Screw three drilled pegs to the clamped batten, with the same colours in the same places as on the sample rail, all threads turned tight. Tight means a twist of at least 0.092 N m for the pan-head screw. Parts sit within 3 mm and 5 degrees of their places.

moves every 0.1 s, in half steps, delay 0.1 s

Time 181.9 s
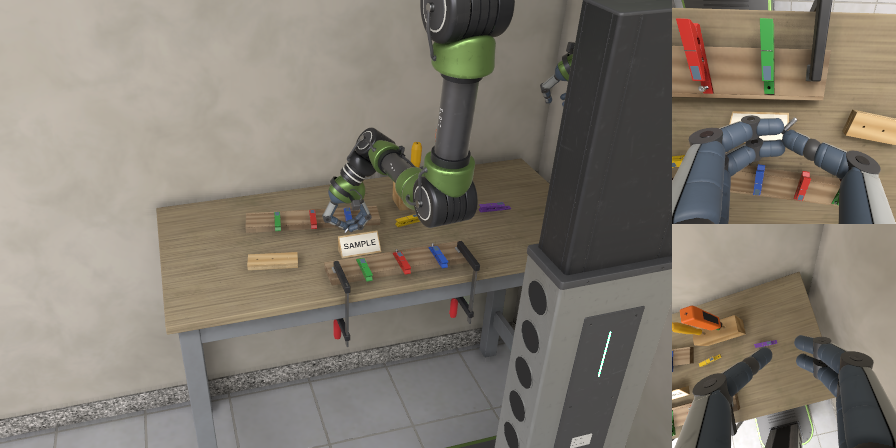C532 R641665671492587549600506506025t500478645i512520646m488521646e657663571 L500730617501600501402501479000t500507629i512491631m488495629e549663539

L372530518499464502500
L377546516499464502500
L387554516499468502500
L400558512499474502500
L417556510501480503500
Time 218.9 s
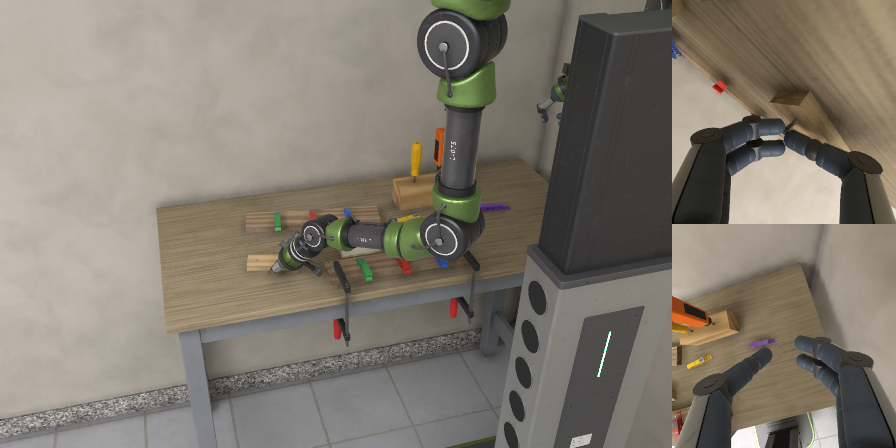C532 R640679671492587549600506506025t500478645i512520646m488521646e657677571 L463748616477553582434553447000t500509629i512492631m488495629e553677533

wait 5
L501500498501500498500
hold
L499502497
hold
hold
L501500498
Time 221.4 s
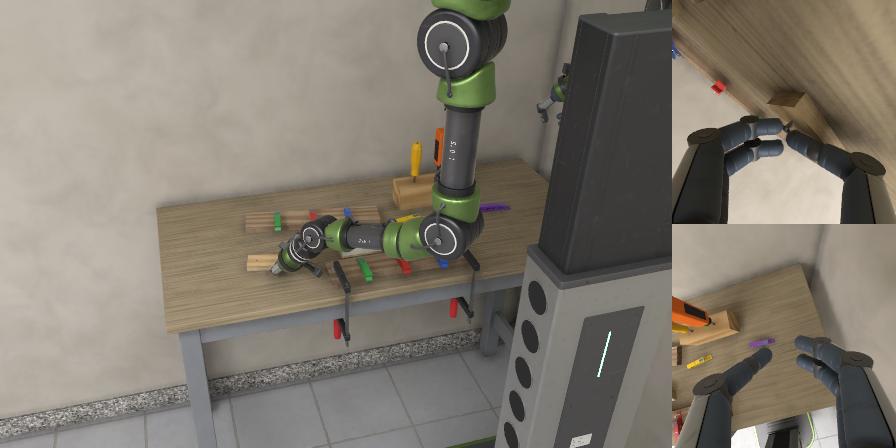C532 R640679671492587549600506506025t500478645i512520646m488521646e657677571 L463748615477553582435554447003t500511629i512490631m488492629e553677533

hold
Lm500498501
hold
Lt500501500
Lm500499500
Lt500501501
Lt500501501
L501498498
hold
L501496498
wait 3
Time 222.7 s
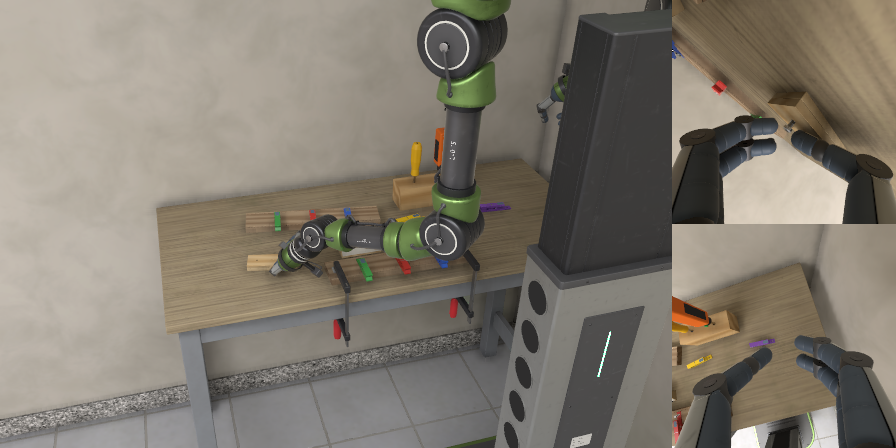C532 R640679671492587549600506506025t500478645i512520646m488521646e657677571 L463748615477553582435554447013t500516630i512486631m488486631e553677533

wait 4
L501490498
L501482498
L500476500494502500500
L500474500486504497500
L499474502474506495500
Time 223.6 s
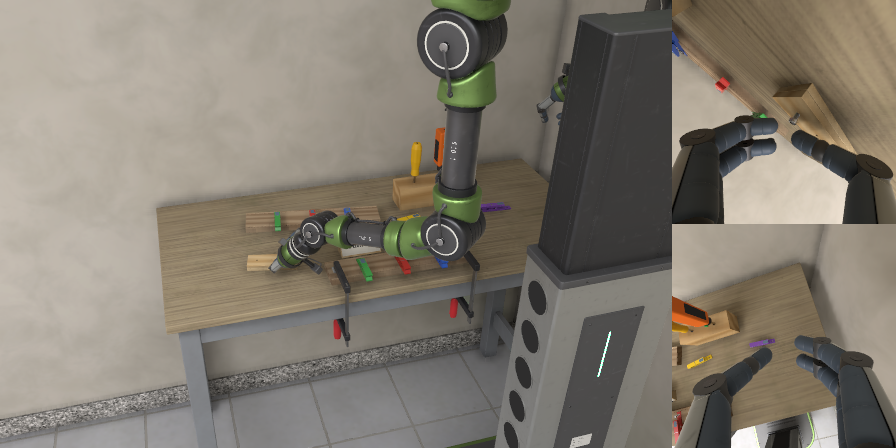C532 R640679671492587549600506506025t500478645i512520646m488521646e657677571 L463745615478555581435553446013t500516630i512486631m488486631e554677533

L499474502464508493500
L499476502458510493500
L500480500454510491500
L498486499454510491500
L497488501454510491500
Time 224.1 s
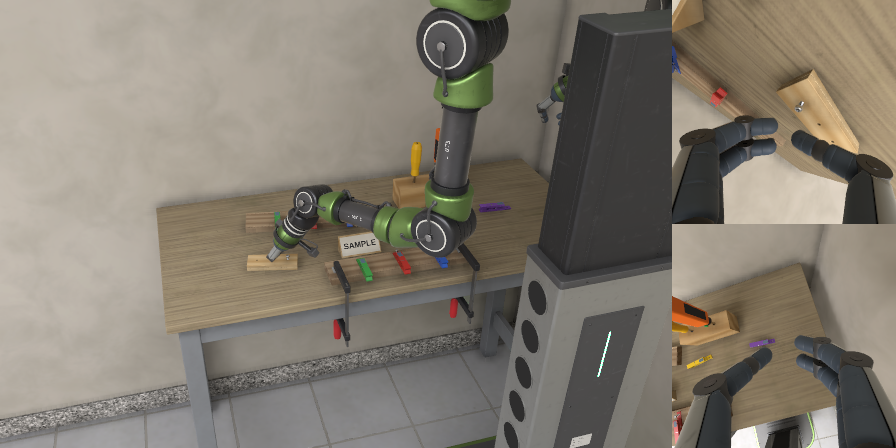C532 R640679671492587549600506506025t500478645i512520646m488521646e657677571 L463741616485575564433540437013t500516630i512486631m488486631e549677536

L497490501454510491500
L499490502455508490500
L500490500455508490500
L500490500454510491500
L499490502454510491500
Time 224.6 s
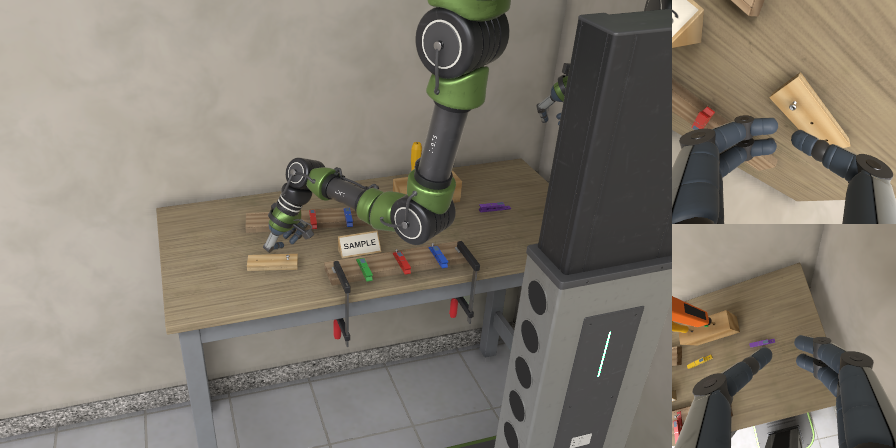C532 R640679671492587549600506506025t500478645i512520646m488521646e657677571 L463740615494593537431523431013t500516630i512486631m488486631e540676545

L499490502454510491500
L499490502457510490500
L499492502460508492500
L500494500472506494500
hold
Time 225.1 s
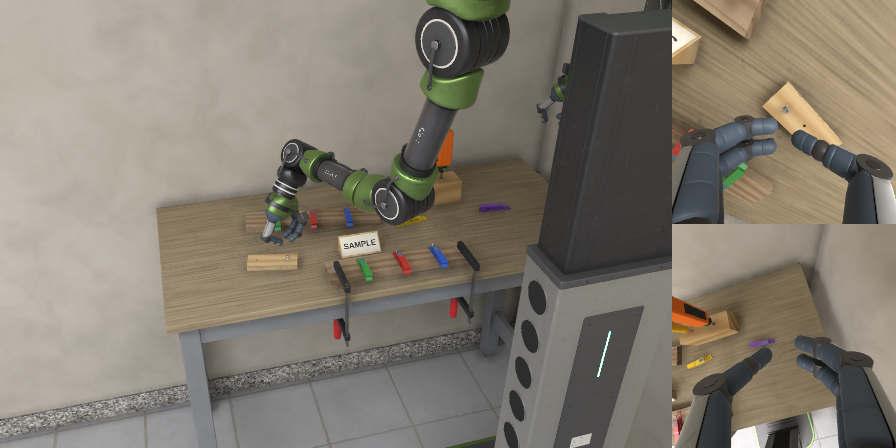C532 R640679671492587549600506506025t500478645i512520646m488521646e657677571 L462739615502600506427506432013t500516630i512486631m488486631e531672557

hold
hold
hold
hold
hold
hold
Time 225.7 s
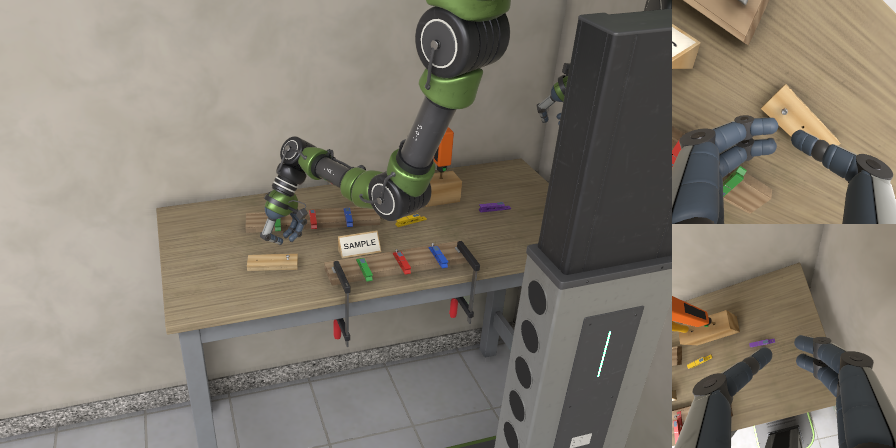C532 R640679671492587549600506506025t500478645i512520646m488521646e657677571 L463739615503600502426504432013t500516630i512486631m488486631e529671560

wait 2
R503494499 L501494498
R503482499e499482502 L503480499e500482500
R501464498e499464502 L503462499e500464500
R501446498e501450503 L501446498e500450500
R501440496e500446504 L501438498e500446500
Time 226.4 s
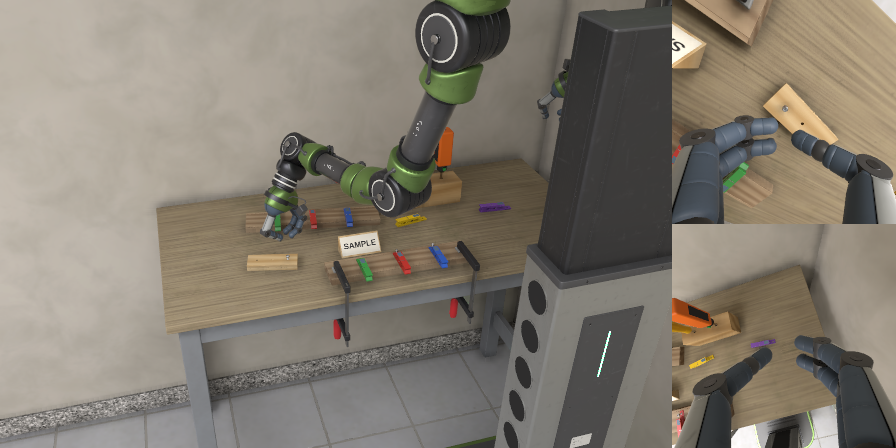C532 R640675671492587549600506506025t500478645i512520646m488521646e657674572 L463735615503600502426504432013t500516630i512486631m488486631e529669560

R501440496e500446504 L501440498e499446502
R501452496e501446498 L501452498e499446502
R501470498e499462497 L501470498e499462502
hold
hold
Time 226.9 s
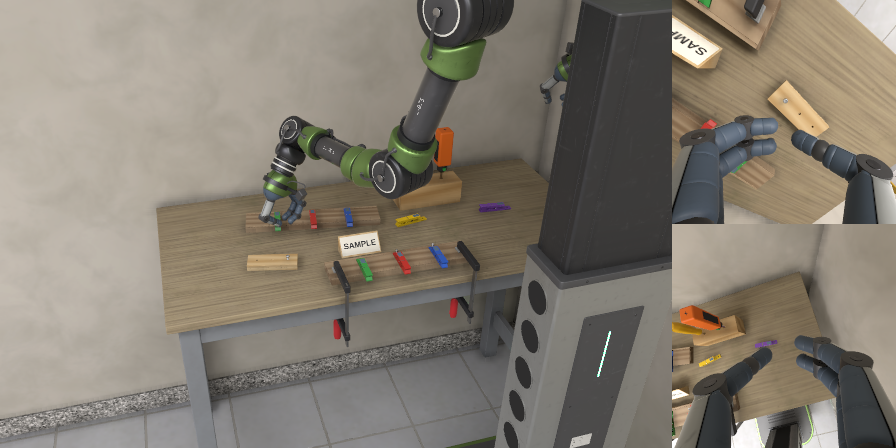C532 R640665671492587549600506506025t500478645i512520646m488521646e657664571 L463725615503600502426504432013t500516630i512486631m488486631e529658560

hold
R503498499
Lt500506506i500494505m500494506
Lt500523515i500477514m500477515
Lt500544517i500456517m500456517
Lt500551510i500448510m500448510
Lt500538502
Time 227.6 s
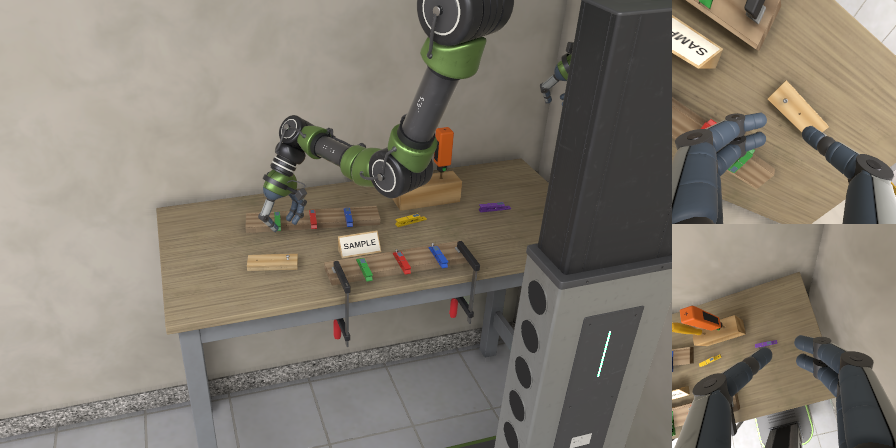C532 R640665671492587549600506506025t500478645i512520646m488521646e657663571 L463725615503600502426504432052t500536644i512466645m488466645e529658560

hold
Lt500508498i500492498m500492498
hold
L501500498t500498500i500503500m500502500
L503508499t500489500i500512500m500512500
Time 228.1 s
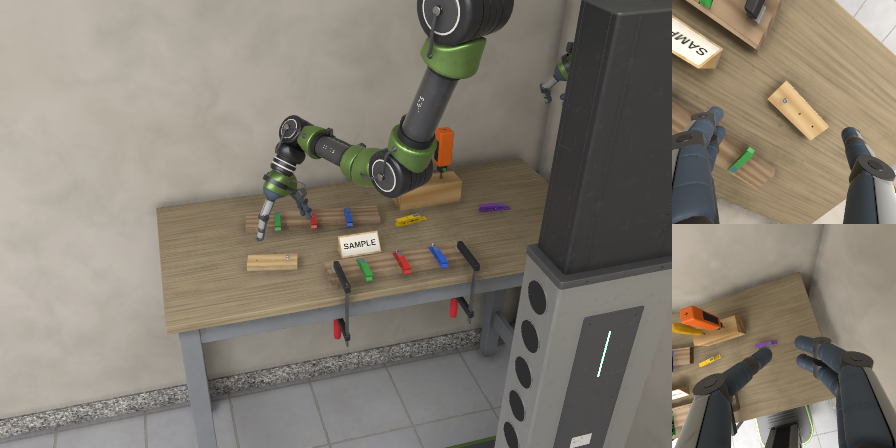C532 R640665671492587549600506506025t500478645i512520646m488521646e657663571 L463725615503600502426504432126t500575646i512427647m488427647e529658560

L503518499t500489500
L503524499t500490499i500511499m500510499
L500526500t500490499i500510499m500510499
L501528498t500489500i500511500m500511500
L501528498t500488500i500512500m500512500
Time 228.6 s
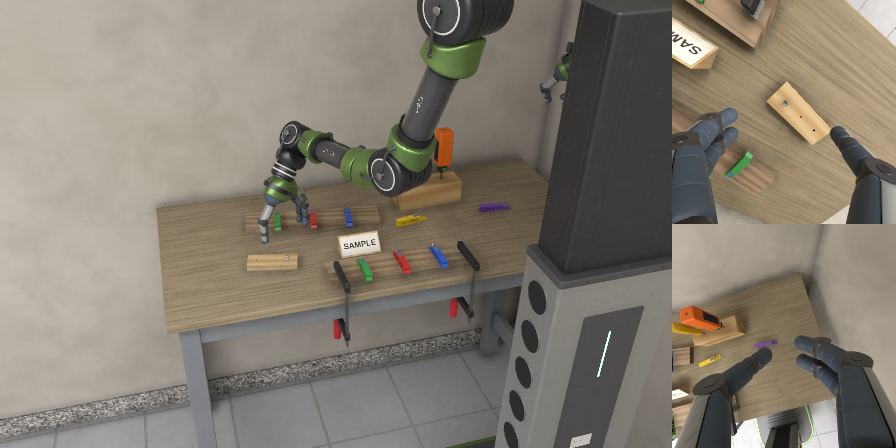C532 R640665671492587549600506506025t500478645i512520646m488521646e657663571 L463729615503600502426504432098t500559646i512444646m488443646e529657561

L503528499t500488500i500513500m500512500
L503528499t500489500i500512500m500512500
L503528499t500488500i500512500m500512500
L501528498502498501500t500488500i500512500m500512500
L501528498t500488500i500512500m500512500
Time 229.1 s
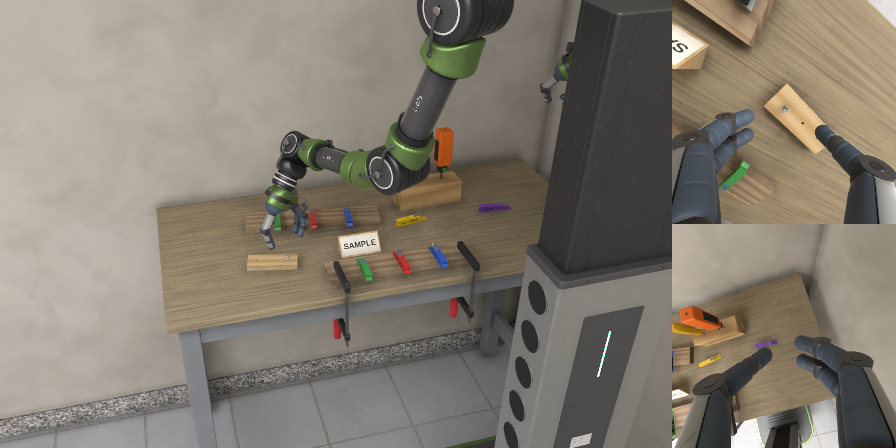C532 R640665671492587549600506506025t500478645i512520646m488521646e657663571 L463735615503600502426504432063t500542646i512461647m488461647e528657562

L501528498t500488500i500512500m500512500
L501520498t500488500i500512500m500512500
Lt500487500i500512500m500512500
Lt500498500i500501500m500502500
Lt500494498i500504499m500504499
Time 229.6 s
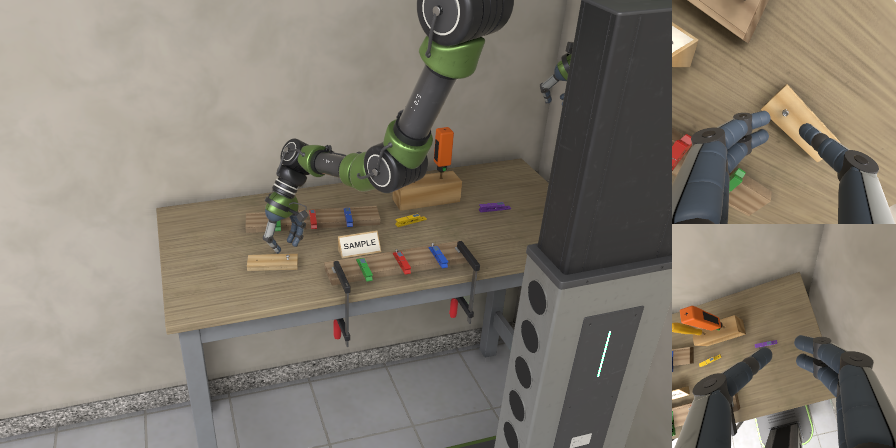C532 R640665671492587549600506506025t500478645i512520646m488521646e657663571 L463740615503600503427504432028t500524646i512478647m488477647e527656563

Lt500496500i500504500m500505500
Lt500495499i500504499m500504499
Lt500495499i500504499m500504499
Lt500501500i500499500m500500501
Lt500498500i500502500m500502500
Lt500500501i500500501m500501501
Lt500499500m500501499
Lm500500501
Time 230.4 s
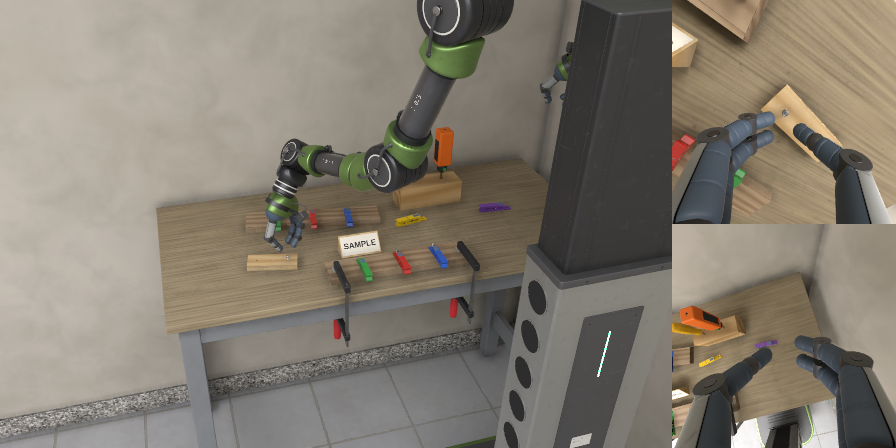C532 R640665671492587549600506506025t500478645i512520646m488521646e657663571 L463740615503600503427504432018t500518645i512482647m488482647e527656563

Lm500500501
Lt500501500m500500501
L503506499i500501500
L501520498499502502500m500500499
L501530498
L501530498
L501524498500500500500
L501520498
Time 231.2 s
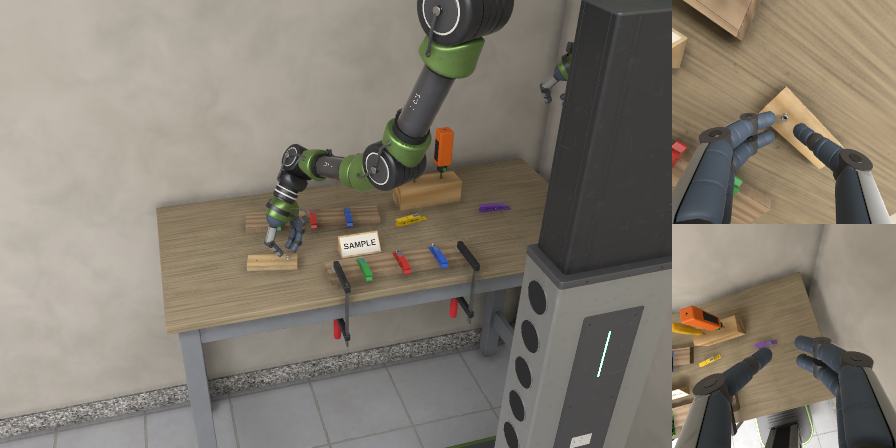C532 R640665671492587549600506506025t500478645i512520646m488521646e657663571 L463744615502600502427503432019t500519645i512483646m488483646e526656564

L501516498
hold
hold
hold
Lt500500501
hold
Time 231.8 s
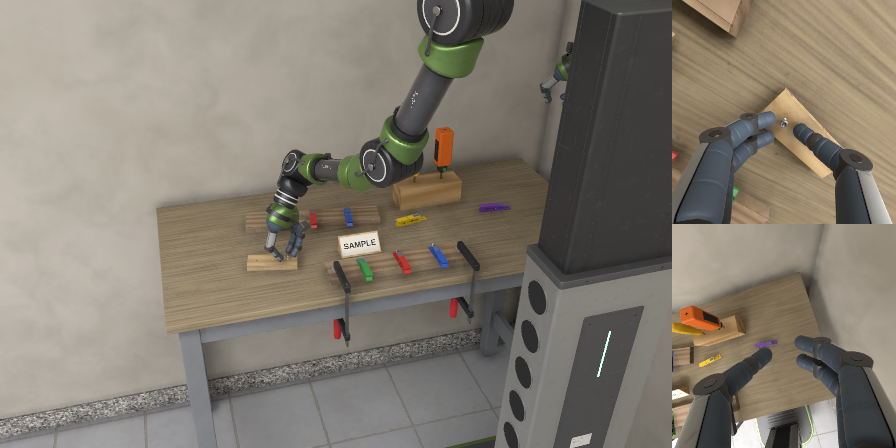C532 R640665671492587549600506506025t500478645i512520646m488521646e657663571 L463747615502600502427503432019t500519645i512483646m488482646e525655565

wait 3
L503502499
hold
hold
Lt500495500i500504500m500504500
Li500505500
Lt500494500m500504500
Lt500495500i500505500m500504500
Lt500495500i500505500m500504500
